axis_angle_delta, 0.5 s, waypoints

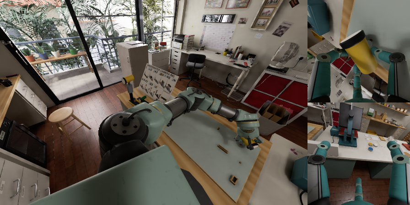R 273 -545 279, 95 10 -29, 2 -97 -26, 142, tips 0 -82 147, 71 41 147, -71 41 147. L 718 148 93, 56 -15 -81, -79 21 -58, 55, tips 0 41 147, 29 -19 145, -22 -20 145. Base. Head 66 41. Camera 61 75 672, 30 69 -66, 92 -40 0

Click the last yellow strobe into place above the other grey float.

right position: -0.1 0.0 0.0
left position: -2.6 2.8 4.6; rotation: -0.60 0.21 0.77 19.9; gripper: 4.0; thumb: 0.0 -2.9 -0.9; index: -0.7 1.5 -0.4; middle: 1.0 2.7 -0.9
base: 0.0 0.0 0.0
